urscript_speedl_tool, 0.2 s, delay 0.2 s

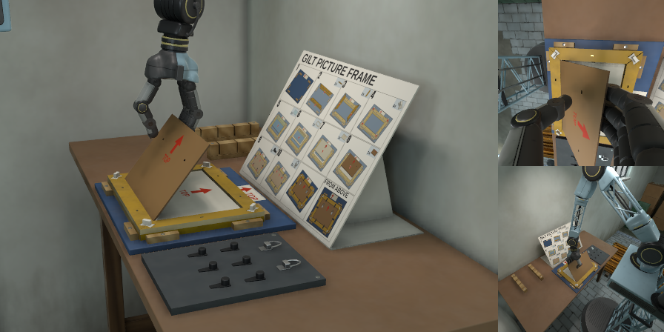R -186 386 1440, -13 99 -6, 92 15 36, 31, tips 0 -28 176, 30 26 178, 0 26 178, -30 26 178. Base. Camera 538, 0 31 95, 100 0 0

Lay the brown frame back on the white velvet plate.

speedl(in_tool([0.002, 0.057, 0.075, -0.06, 0.02, 0.00]), a=5)
rq_move(139)
set_thumb([0.000, -0.032, 0.000])
set_index([0.000, 0.033, 0.001])
set_middle([0.000, 0.056, -0.004])
set_ring([0.000, 0.037, 0.001])
set_base([0.000, 0.000, 0.00])
